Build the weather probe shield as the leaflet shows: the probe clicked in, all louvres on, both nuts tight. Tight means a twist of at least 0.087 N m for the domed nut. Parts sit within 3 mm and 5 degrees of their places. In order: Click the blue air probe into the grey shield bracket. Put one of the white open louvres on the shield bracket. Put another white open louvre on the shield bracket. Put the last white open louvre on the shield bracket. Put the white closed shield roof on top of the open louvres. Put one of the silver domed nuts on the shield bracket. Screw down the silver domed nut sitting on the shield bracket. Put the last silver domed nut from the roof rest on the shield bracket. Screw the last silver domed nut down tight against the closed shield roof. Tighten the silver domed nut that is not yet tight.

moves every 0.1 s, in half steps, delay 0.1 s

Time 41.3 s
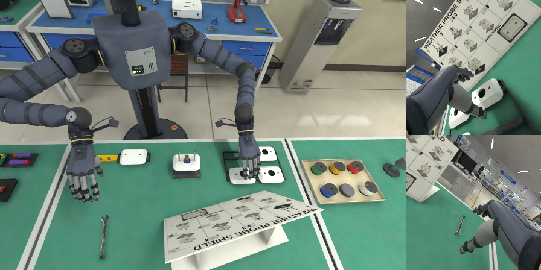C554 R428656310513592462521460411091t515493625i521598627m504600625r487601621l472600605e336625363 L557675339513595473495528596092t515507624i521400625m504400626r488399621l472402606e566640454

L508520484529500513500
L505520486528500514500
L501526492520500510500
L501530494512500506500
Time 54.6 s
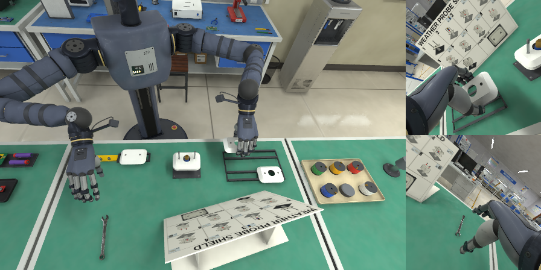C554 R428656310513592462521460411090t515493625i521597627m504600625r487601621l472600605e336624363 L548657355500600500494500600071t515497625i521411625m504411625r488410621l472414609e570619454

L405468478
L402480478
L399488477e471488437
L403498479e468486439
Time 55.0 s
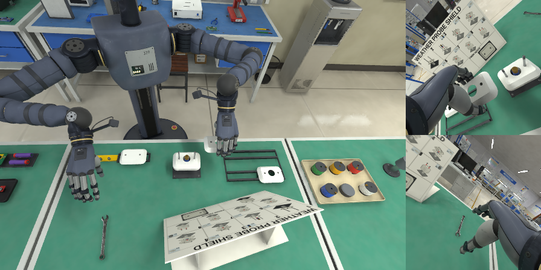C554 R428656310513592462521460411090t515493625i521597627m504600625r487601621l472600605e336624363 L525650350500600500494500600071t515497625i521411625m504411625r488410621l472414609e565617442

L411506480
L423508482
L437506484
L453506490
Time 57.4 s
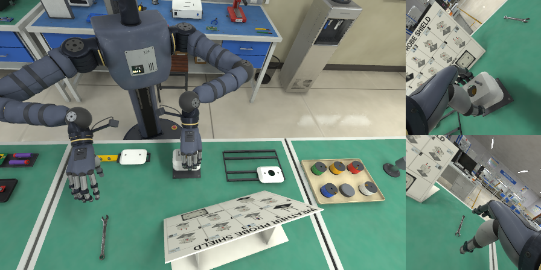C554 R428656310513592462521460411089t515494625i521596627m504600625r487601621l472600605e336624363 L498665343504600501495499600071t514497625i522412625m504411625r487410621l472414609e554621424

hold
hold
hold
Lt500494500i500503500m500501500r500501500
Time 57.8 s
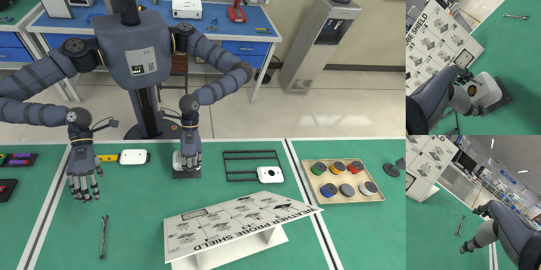C554 R428656310513592462521460411089t515494625i521596627m504600625r487601621l472600605e336624363 L498667343504600501495499600070t514497625i522412625m504411625r487410621l472414609e554622424

Lt500501500i500500501m500501500r500501500
Lt500501500i500499500m500498500r500498500l500498500
Lt500502500i500497500m500497500r500497500
Lt500502500i500496499m500496500r500496500
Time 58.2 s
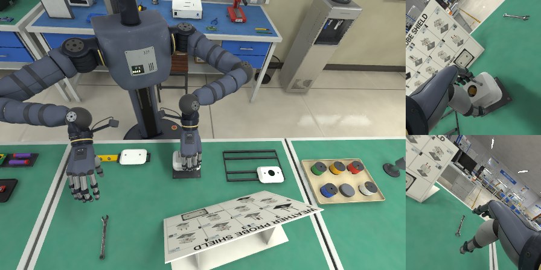C554 R428656310513592462521460411089t515494625i521596627m504600625r487601621l472600605e336624363 L498667343504600501495499600074t514499624i522411626m504411625r487410621l472413609e554622424

Lt500502500i500497500r500497500
Lt500501500i500497500m500498500r500498500l501496499
Ll501494499
L501486502t501506500i499493500m500493500r500493500l500491497
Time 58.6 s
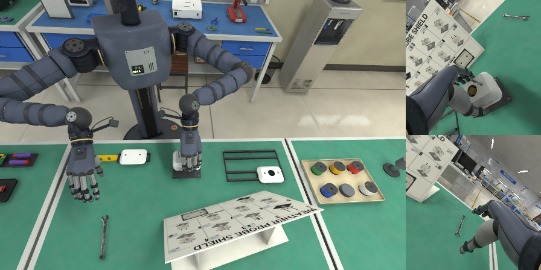C554 R428656310513592462521460411089t515494625i521596627m504600625r487601621l472600605e336624363 L498667343504600501495499600080t514501624i522406625m504407625r487406621l472411609e554622424

L501460502l500493497
L513436501499500498500r501495500l500494497
L533424501496500498500
L563434501492500496500l500499500
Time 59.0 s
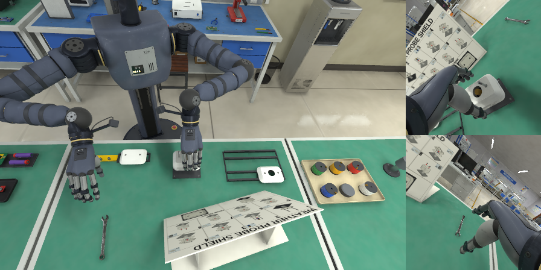C554 R428656309513592462521460411089t515494625i521596627m504600625r487601621l472600605e336624363 L499660343504600501495499600092t515507624i521399625m504400626r487399622l472401605e554619424

L588460502487500492500e539484553
L606490502483500490500l499500500e543498565
L608506503483500490500e541508569
L608518503485500489500l500499500
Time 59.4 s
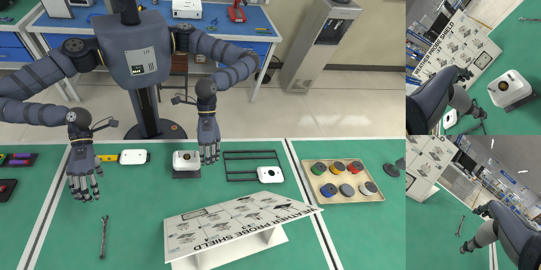C554 R428656310513592462521460411089t515494625i521596627m504600625r487601621l472600605e336624363 L517651343509599492495509600093t515507624i521399625m504400625r488399622l472400605e562615435

L606524502483500490500
L603532502482500489500
L603536502482500489500
L603538502483500490500
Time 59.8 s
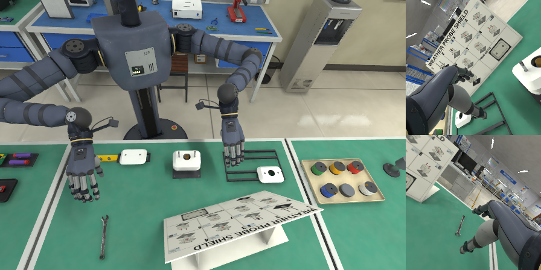C554 R428656310513592462521460411089t515494625i521596627m504600625r487601621l472600605e336624363 L540656343517596480497521598093t515507624i521399625m504400625r488399622l472401605e568620449

L603538502483500490500e511520549
L604538503483500490500e509514546
L602538504483500490500e506518538
L598538502486498491500e503518528
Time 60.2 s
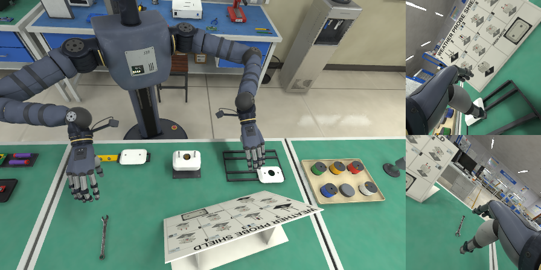C554 R428656309513592462521460411090t515494625i521596627m504600625r487601621l472600605e336624363 L562663343524592468499533594093t515507624i521399625m504400625r488399622l472401605e570624460

L592534500490498493500e501514514
L577528501492500496500e501504504
L558520502
L537510500
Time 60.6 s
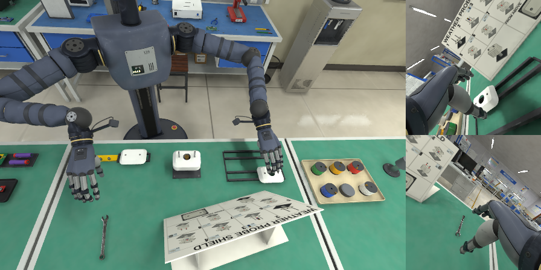C554 R428656309513592462521460411090t515494625i521596627m504600625r487601621l472600605e336624363 L582671343528588461500541591093t515507624i521399625m504400625r488399622l472401605e571627464

hold
hold
L500498500
hold
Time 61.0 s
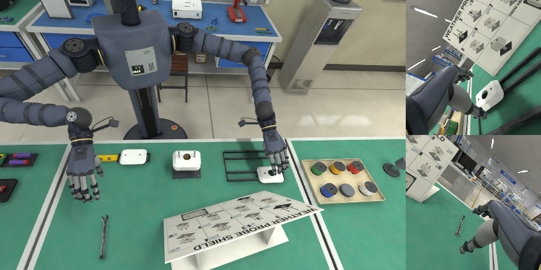C554 R428656309513592462521460411090t515494625i521596627m504600625r487601621l472600605e336624363 L586672343528587460500541591093t515507624i521399625m504400625r488399622l472401605e571626463

hold
L502506496508500504500
L506510491515500511500
L508512484522498516500
L511516482526498518500
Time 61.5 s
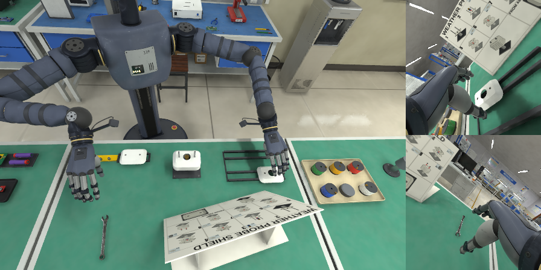C554 R428656310513592462521460411090t515494625i521596627m504600625r487601621l472600605e336624363 L587673343525590465499536593093t515507624i521399625m504400625r488399622l472401605e571624460

L511518482529500519500
L513518483529500519500
L511518485527500520500
L508522487527500520500
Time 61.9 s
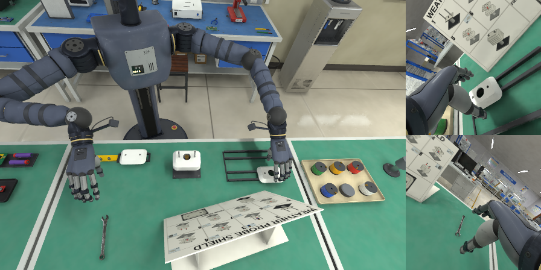C554 R428656310513592462521460411090t515494625i521596627m504600625r487601621l472600605e336624363 L589677339512598484495517598093t515507624i521399625m504400625r488399622l472401605e567622448

L503526490521500515500
L501530494513500511500
L502530499
L500524500
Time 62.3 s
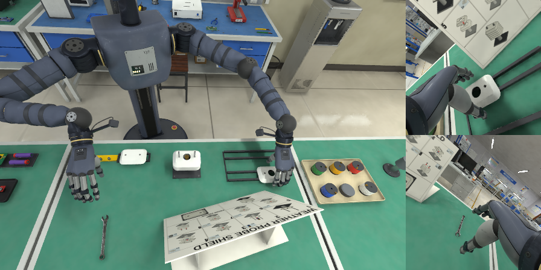C554 R428656309513592462521460411090t515494625i521596627m504600625r487601621l472600605e336624363 L590683338500600499494501600093t515507624i521399625m504400625r488399622l472401605e562625436

L501516502502500499500
hold
hold
hold
